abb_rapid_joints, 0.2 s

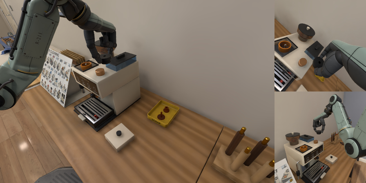R joints 46 12 129 28 -108 -28, 468 -251 1102, 5 -1 -100, 100 -3 5, 28, tips 19 24 149, 19 87 150, 8 54 76, -13 52 68. Torso joints 757. Camera 82 -630 1309, 68 42 -60, 49 -87 -6
MoveAbsJ [46.2,12.2,129.2,27.9,-108.3,-27.7], vmax, fine, tool0;
g_MoveTo 27.7;
Set_thumb [18.6,24.0,148.5];
Set_index [19.3,87.3,150.1];
Set_middle [7.9,54.3,75.9];
Set_ring [-13.5,51.8,67.7];
Set_torso [757.3];

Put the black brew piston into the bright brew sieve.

MoveAbsJ [41.4,9.1,136.5,25.0,-111.0,-21.6], vmax, fine, tool0;
g_MoveTo 12.2;
Set_thumb [19.7,44.0,144.6];
Set_index [22.4,68.3,145.6];
Set_middle [7.9,53.5,76.5];
Set_ring [-13.4,50.9,68.2];
